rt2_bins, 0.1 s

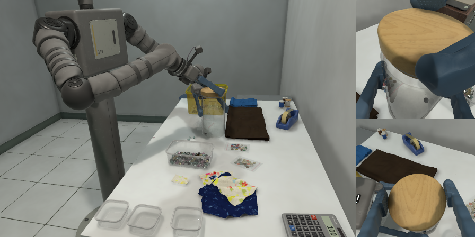R 602 19 253, 52 60 -61, 76 -65 1, 97. L 604 18 158, 59 -67 -45, -75 -66 0, 101. Camera 941 -994 558, -41 83 -37, 90 43 -5

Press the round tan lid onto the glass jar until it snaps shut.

0 128 129 126 128 128 128 75 128 128 128 128 128 128 67
